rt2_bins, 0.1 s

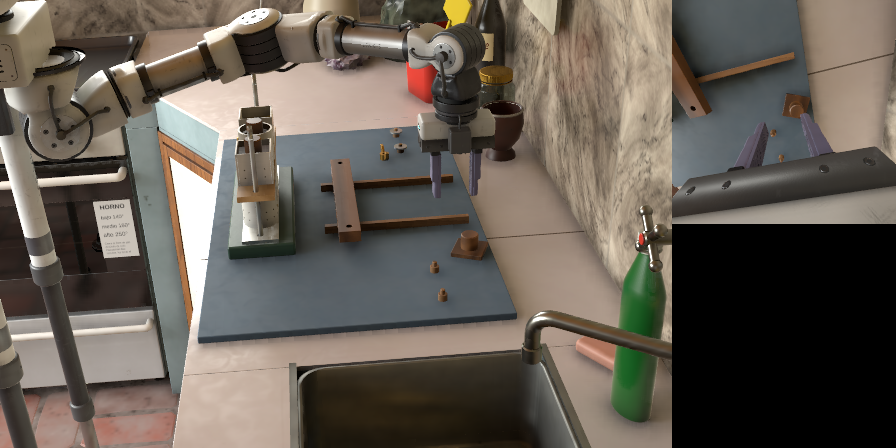R 870 -136 121, -1 0 -100, 100 -1 -1, 46. Base. Camera 641 -1421 767, 3 88 -48, 100 -6 -6

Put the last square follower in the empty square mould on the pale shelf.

0 132 125 120 128 128 128 148 128 128 128
